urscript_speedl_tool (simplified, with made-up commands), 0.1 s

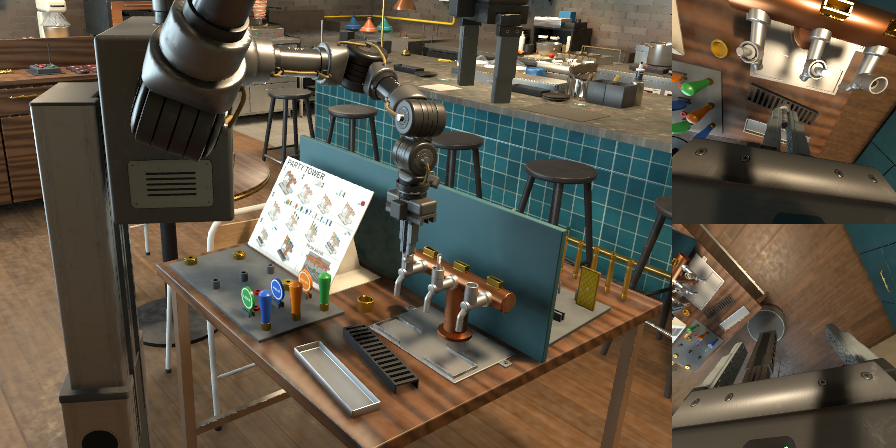R 180 127 808, 0 100 0, 15 0 -99, 110. L 170 568 1336, 0 100 0, 60 0 -80, 9. Base. Camera 817, 1 36 93, 100 -2 0

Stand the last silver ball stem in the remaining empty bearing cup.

right: speedl(in_tool([0.000, 0.000, 0.000, 0.00, 0.00, 0.00]), a=5)
right: rq_move(0)
left: speedl(in_tool([0.115, 0.246, -0.068, 0.00, 0.00, 0.00]), a=5)
left: rq_move(238)
set_base([0.000, 0.000, 0.00])
